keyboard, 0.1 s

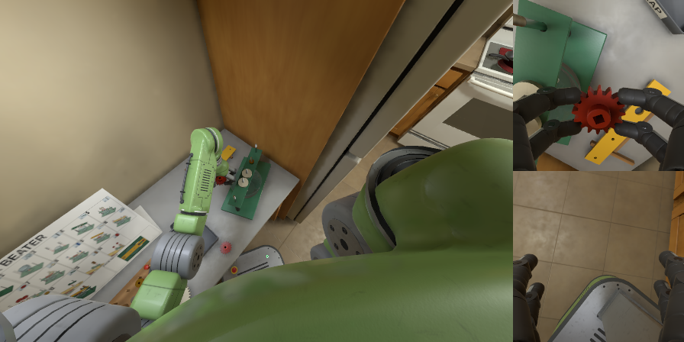R 313 1095 -168, 37 88 -29, -49 -8 -87, 126, tips 18 -74 147, 18 74 147, -18 74 147, -18 -74 147. L -151 648 326, -2 100 -1, -100 -2 0, 33, tips 19 25 130, 18 -24 129, -18 -24 129, -18 24 129. Base. Head -20 60. Camera 1661, 0 87 50, 100 0 0

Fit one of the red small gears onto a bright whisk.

L> d19 r7 w12 e5 x15
